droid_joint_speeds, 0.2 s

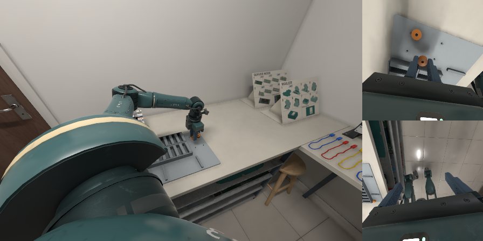R joints 114 37 -90 107 -68 98 -108, 398 -124 313, 0 0 -100, 0 -100 0, 110. L joints 75 73 -90 93 -95 76 9, 435 438 57, 0 0 -100, -19 -98 0, 23. Torso joints 395. Base. Head 54 36. Camera 81 71 538, 48 65 -59, 81 -59 0

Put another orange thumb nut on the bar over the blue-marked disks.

[0.00, 0.00, 0.00, 0.00, 0.00, 0.00, 0.00, 0.00, 0.30, 0.28, 0.26, 0.16, 0.15, 0.53, 0.51, 1.00, 0.000, 0.000, 0.000, 0.00, 0.00, 0.00]
